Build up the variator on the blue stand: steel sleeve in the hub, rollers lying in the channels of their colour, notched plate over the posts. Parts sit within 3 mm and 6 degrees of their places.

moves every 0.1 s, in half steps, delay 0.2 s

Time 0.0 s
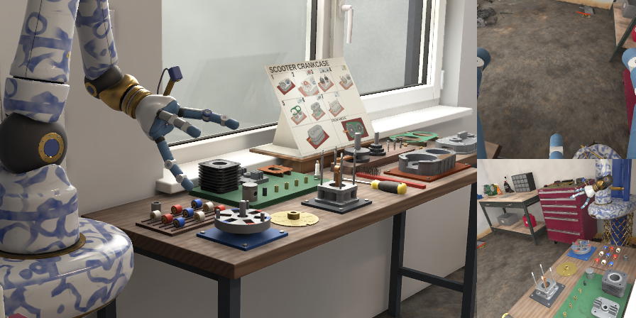C512 R483571605579542455440540431142t500418647i571541647m429541647e427480584

hold
B503501500
B509503500
B518506500
B528508500
B535510500
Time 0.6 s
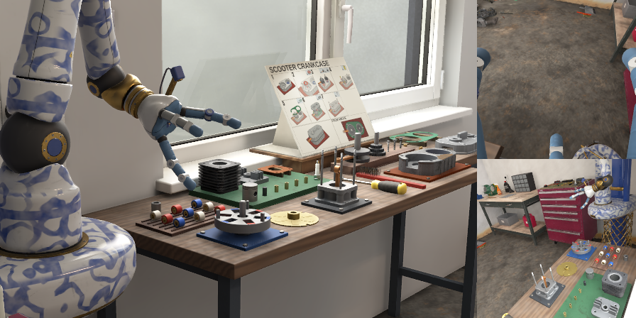C512 R487571609579542455440540431142t500418647i571541647m429541647e430480587

B539512501
B542513501
B543513500
B542512500
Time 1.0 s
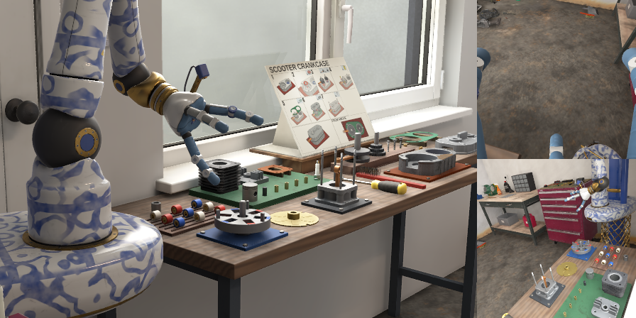C512 R499571619579542455440540431142t500418647i571541647m429541647e443480598

B538511500
B531510500
B524508500
B515505501
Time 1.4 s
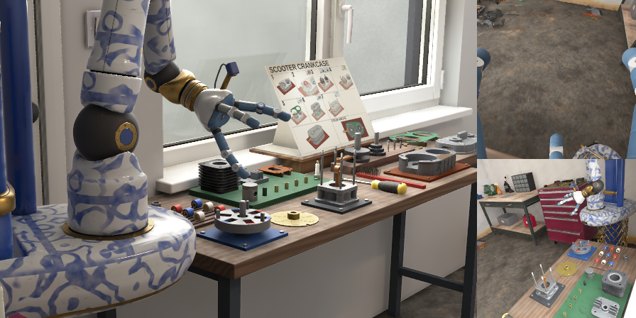C512 R513571632579542455440540431142t500418647i571541647m429541647e456480610

hold
hold
hold
hold
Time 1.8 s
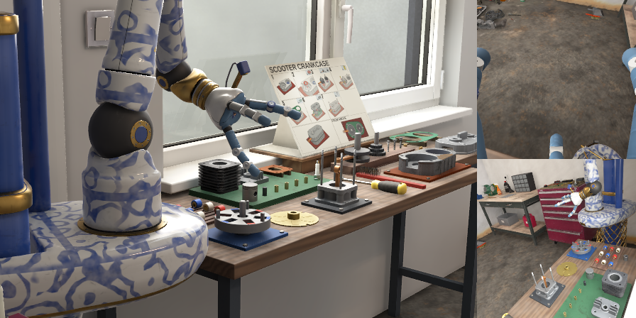C512 R514571634579542455440540431142t500418647i571541647m429541647e458480613

hold
R495502506503504500500t500505500i495497500m505497500
R490504512506510499500t500511500i491495500m509495500
R485506521510518500500t500511500i490494500m510494500
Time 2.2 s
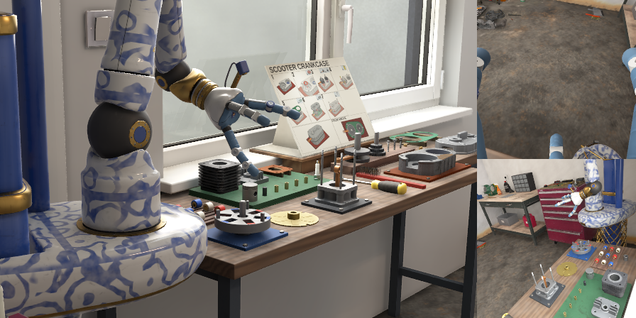C512 R514571634579542455439540432142t500419647i570540647m430540647e459481613

R480508530514524499500t500509499i491495499m509495499
R477508535517528498500t500507500i491495500m509495500
R474510538517530498500t500506500i490495500m510495500
R473510540520532498500t500506500i490494500m510494500
